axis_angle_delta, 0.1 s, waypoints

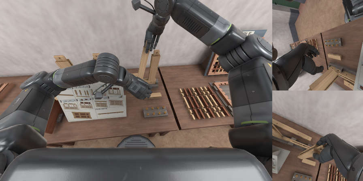R 535 -59 397, -21 16 -96, 98 0 -21, 22, tips 15 29 124, 21 66 126, 4 67 126, -12 60 121, -28 62 109. L 332 -18 300, 64 -19 -74, 59 75 32, 46, tips 15 -16 124, 21 -77 125, 4 -78 126, -13 -78 121, -28 -80 109. Base. Head 0 55. Camera 64 0 675, 57 0 -82, 0 -100 0

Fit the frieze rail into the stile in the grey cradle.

right position: 4.5 4.8 -1.3; rotation: -0.44 -0.79 0.43 13.0; gripper: 0.7; thumb: 0.2 2.6 -1.0; index: -0.1 -1.7 -0.5; middle: 0.0 -1.0 -0.3; ring: 0.0 0.1 0.0
left position: 0.0 0.0 -0.1; rotation: 0.41 0.81 -0.43 0.8; gripper: 4.7; thumb: 0.0 0.0 0.0; index: 0.0 0.0 0.0; middle: 0.0 0.0 0.0; ring: 0.0 0.0 0.0; little: 0.0 0.0 0.0
base: 0.0 0.0 0.0
head: 0.1 -0.5
